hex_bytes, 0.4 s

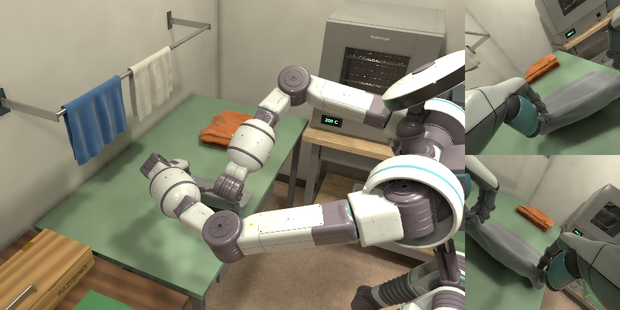R 21 1040 1180, 6 98 20, 26 -20 94, 0, tips 19 54 151, 31 72 154, 6 75 152. L -191 1040 1275, 7 98 19, -33 20 -92, 0, tips 24 -49 152, 31 -70 155, 6 -63 152. Base. Camera 1938, 1 57 82, 100 -1 0

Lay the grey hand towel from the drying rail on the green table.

8675D794E7AC804808FFF8008008008008008008008008007BDA1995085580C815FFF800800800800800800800800800800800800
